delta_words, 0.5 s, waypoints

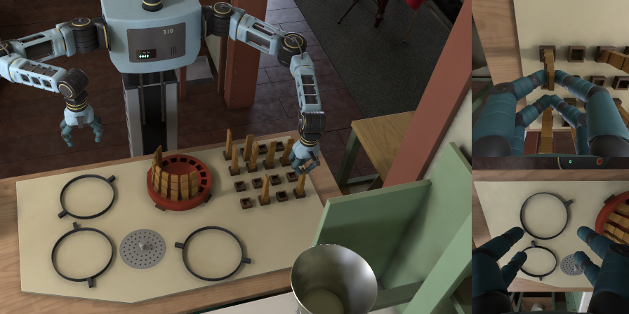R -381 1316 1185, 0 100 0, 96 0 28, 65, tips 19 -40 131, 19 40 131, -19 41 131, -19 -40 131. L 327 1448 1211, 0 100 0, -96 0 -28, 1, tips 19 9 129, 19 -9 130, -19 -5 130, -19 5 130. Base. Camera 2455, 5 76 65, 100 -7 0

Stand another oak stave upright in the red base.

R right 0 tipaway 0 close 1t500500500i500500500m500500500r500500500 L left 43 up 52 away 14 cw 8 tipright 1 close 1t500474482i500540467m500537467r500463467 B500500500
